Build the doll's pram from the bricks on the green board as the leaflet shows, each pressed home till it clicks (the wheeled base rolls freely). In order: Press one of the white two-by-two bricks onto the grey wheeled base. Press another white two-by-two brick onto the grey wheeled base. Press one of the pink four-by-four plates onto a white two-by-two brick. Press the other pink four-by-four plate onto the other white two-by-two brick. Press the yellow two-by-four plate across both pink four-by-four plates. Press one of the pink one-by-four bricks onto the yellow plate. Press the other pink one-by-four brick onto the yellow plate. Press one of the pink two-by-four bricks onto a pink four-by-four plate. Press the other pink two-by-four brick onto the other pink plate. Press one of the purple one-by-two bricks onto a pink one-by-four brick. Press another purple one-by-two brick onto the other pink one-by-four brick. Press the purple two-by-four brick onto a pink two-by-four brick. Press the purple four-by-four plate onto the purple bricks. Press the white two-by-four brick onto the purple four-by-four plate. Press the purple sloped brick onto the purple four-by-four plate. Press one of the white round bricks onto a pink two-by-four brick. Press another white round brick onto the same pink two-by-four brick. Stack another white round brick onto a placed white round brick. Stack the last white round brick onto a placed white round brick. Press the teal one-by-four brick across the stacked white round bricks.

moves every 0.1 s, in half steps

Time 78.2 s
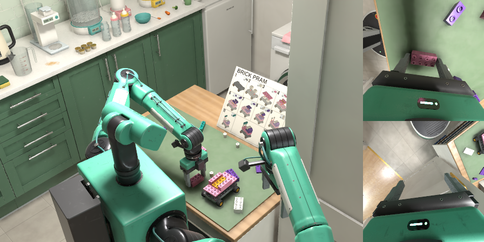C536 R550741485500600500471500596110e561717399 L491821599502600500576498565063e424734655

L497500501500500500460
L498500499500500500490
L498502499500500500490
L498502499500500500490
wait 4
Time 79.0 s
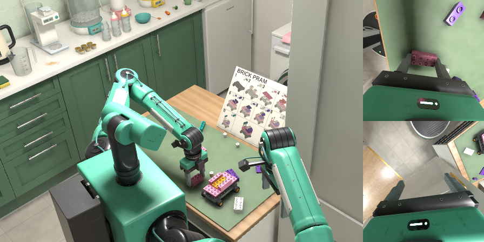C536 R550741485500600500471500596110e561718399 L491821599502600500576498565062e424734655

L498480499500502500500
L499456495500508500500
L505438482500524500500e509466492
L514432471500540500500e526456487
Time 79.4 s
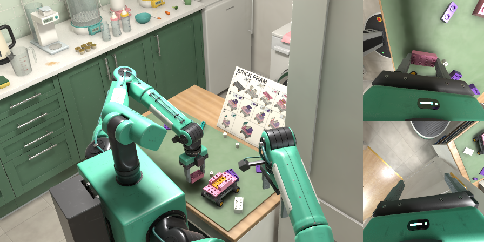C536 R550741486500600500471500596110e561717399 L492813597502600500581498558062e423730655

L519432463500554500500
L521436459500562500500
L522446457499564502500
L522458457500564500500
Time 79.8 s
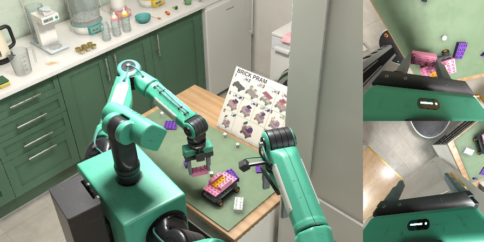C536 R550741485500600500471500596110e561717399 L497800589501600499598499518062e431722652

L522474457500566500500e550482485
L520486456500566500500e553488484
L520492456500564500500e552494486
L520494456498564499500e551500483
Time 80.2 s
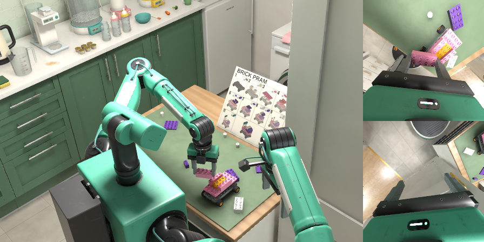C536 R550741485500600500471500596110e561717399 L502796579501600500595499469062e443720648

L520494461498560499500e548502484
L517498466500552500500e545506486
L512508475500540500500e536508489
L507520483500528500500
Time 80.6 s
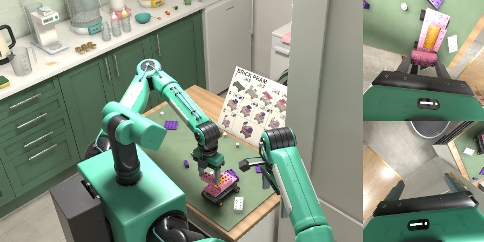C536 R550741485500600500471500596110e561717399 L506796572500600499576500434062e452720645

L503520490498516499500
L498514496
L496506500
hold
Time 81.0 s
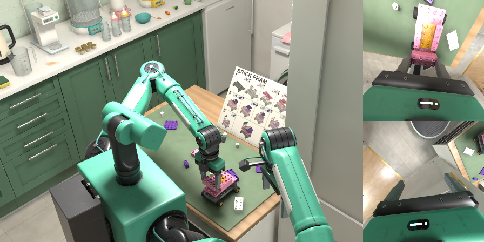C536 R550741485500600500471500596110e561717399 L507800570500600499571499429062e454722644

hold
L500510500
L501522503501500498500
L499522502
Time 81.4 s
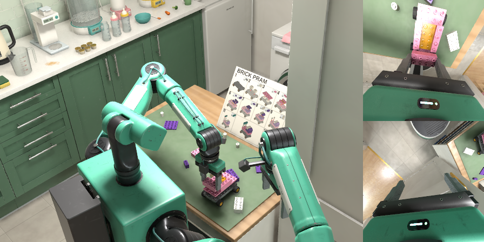C536 R550741485500600500471500596110e561717398 L507802571500600499571499429062e455724644

L499516502
L499512502
L499510502
L497508501
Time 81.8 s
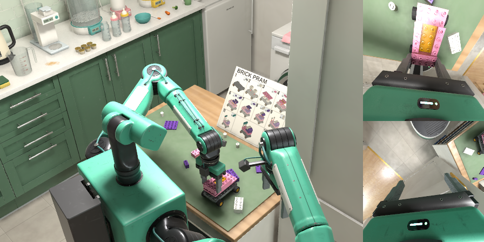C536 R550741485500600500471500596110e561717399 L507805571501600499571499429062e456726645

L498508499
L497510501
L497514501
L497520501501500503500
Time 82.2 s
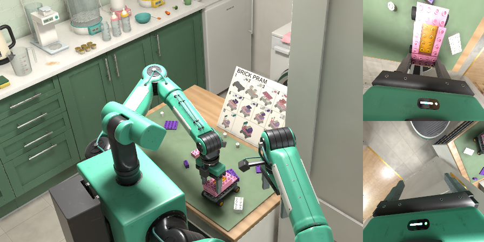C536 R550741485500600500471500596110e561717399 L507806571501600499571499429062e456726645

L497522501
L497518501
hold
L496518500
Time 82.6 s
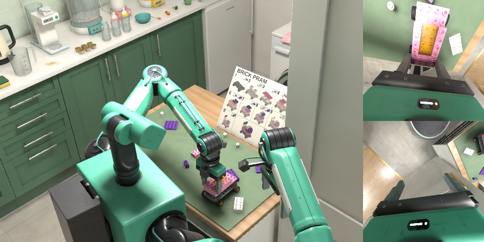C536 R550741485500600500471500596110e561717399 L507807571501600499571499429062e456727645

hold
hold
L497508501e503496499
L497500501500500500510
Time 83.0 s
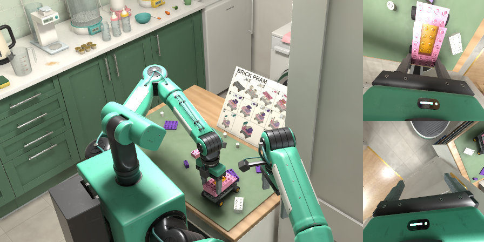C536 R550741485500600500471500596110e561718399 L507807571501600499571499429062e456726644

L498498499
hold
hold
L496494500
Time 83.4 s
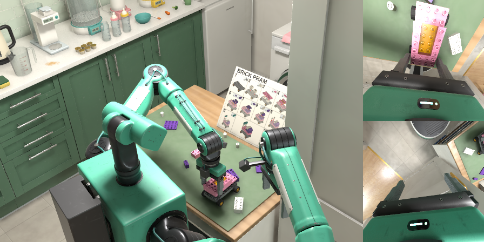C536 R550741485500600500471500596110e561717399 L507807571501600499571499429072e456726644

L496478502
L497458505501498498500
L494446522501488498500
L489446547500474500514
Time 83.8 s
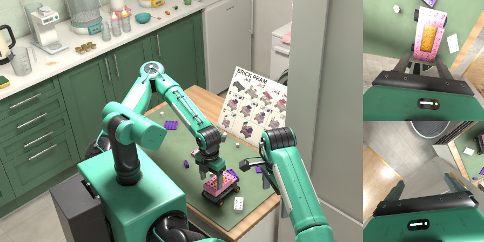C536 R550741485500600500471500596110e561717399 L507799573501600500573499432072e452722645

L484466576500458500500e421490526
L480488597500446500500e411502527
L479500605500440500500e409514526
L481506606500440500500e414520522
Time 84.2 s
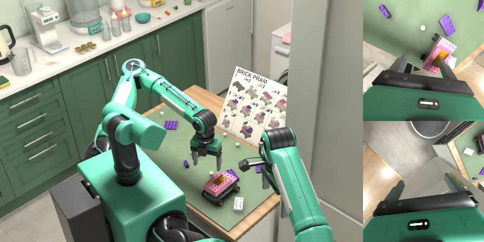C536 R550741485500600500471500596110e561718399 L504795592501600500593499464086e433722651

L480514604502442501500e423524518
L479522601502442501500e433526513
L481528602500442500500e438524508
L482528600500442500500e443526507
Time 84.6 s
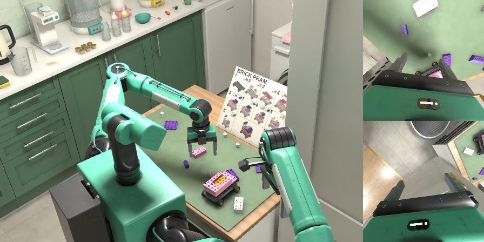C536 R550741485500600500471500596110e561718399 L500800615501600499600499508086e417727654

L482526600502442501500e453528506
L480528599502444501500e457524503
L484532590500448500500e467520502
L485536574503456499500
